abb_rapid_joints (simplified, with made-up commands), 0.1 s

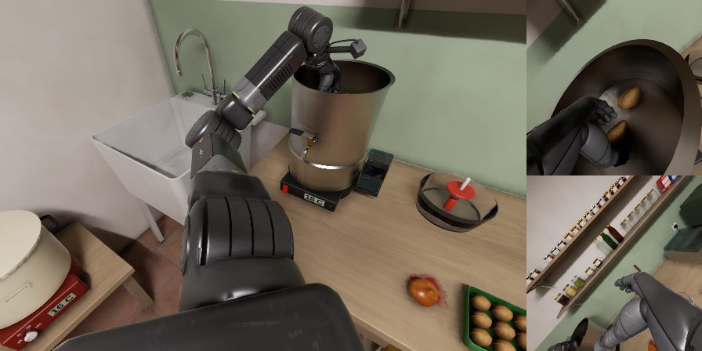R joints 88 36 -17 112 -93 78 -74, 373 -87 657, -5 99 -13, 100 5 -4, 96, tips 15 -12 123, 21 106 124, 4 106 125, -13 107 122, -28 104 102. L joints -19 75 60 93 59 -95 22, 321 670 307, -1 -2 -100, -76 -65 2, 61, tips 15 -9 125, 21 -85 126, 4 -85 126, -12 -85 121, -28 -88 110. Torso joints 312. Camera 22 84 611, 14 73 -67, 98 -21 -3
T_ROB_R: MoveAbsJ [88.0,36.4,-17.2,111.7,-92.9,78.2,-73.8], v10, fine, tool0;
T_ROB_R: g_MoveTo 96.0;
T_ROB_R: Set_thumb [14.9,-12.0,123.1];
T_ROB_R: Set_index [21.1,105.6,124.2];
T_ROB_R: Set_middle [3.9,106.3,125.3];
T_ROB_R: Set_ring [-12.6,106.7,121.6];
T_ROB_R: Set_little [-28.2,104.3,102.2];
T_ROB_L: MoveAbsJ [-19.4,74.8,59.9,93.4,58.8,-95.1,22.1], v10, fine, tool0;
T_ROB_L: g_MoveTo 60.8;
T_ROB_L: Set_thumb [14.9,-8.9,124.6];
T_ROB_L: Set_index [21.1,-84.9,125.6];
T_ROB_L: Set_middle [3.6,-84.6,125.6];
T_ROB_L: Set_ring [-12.4,-85.4,121.4];
T_ROB_L: Set_little [-27.5,-87.7,109.5];
Set_torso [312.2];

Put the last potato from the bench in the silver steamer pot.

T_ROB_L: MoveAbsJ [-17.2,78.0,61.9,92.6,59.1,-97.8,21.7], v200, fine, tool0;
T_ROB_L: g_MoveTo 61.4;
T_ROB_L: Set_thumb [14.7,-8.7,124.6];
T_ROB_L: Set_index [21.1,-85.2,125.6];
T_ROB_L: Set_middle [3.7,-84.9,125.6];
T_ROB_L: Set_ring [-12.4,-85.8,121.4];
T_ROB_L: Set_little [-27.2,-87.3,109.5];
